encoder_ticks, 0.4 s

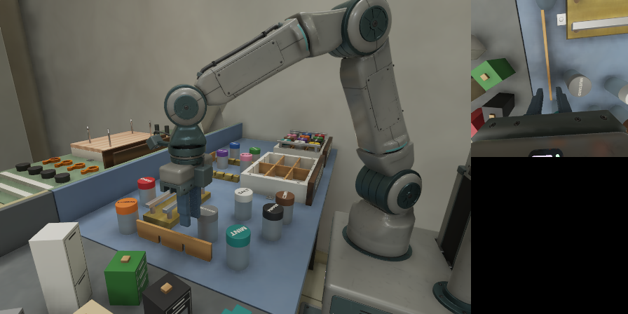R joints -41 20 -3 100 1 60 39, 442 305 96, 0 0 -100, -2 -100 0, 25. Torso joints 366. Base. Camera 181 673 363, 38 -87 -30, -91 -41 2
1579,2277,2011,3181,2061,2735,2489,25,366,0,0,2048

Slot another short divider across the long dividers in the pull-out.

1581,2307,2013,3214,2062,2672,2488,25,366,0,0,2048
